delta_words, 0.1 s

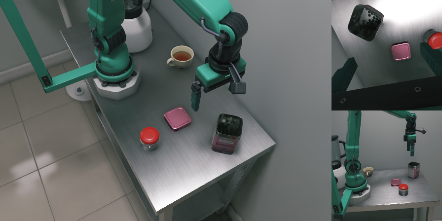R 135 584 456, 0 100 0, -87 0 -49, 110. Camera 815, 1 82 58, 100 -1 0

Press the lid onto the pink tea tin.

R left 34 down 50 away 31 tipaway 0
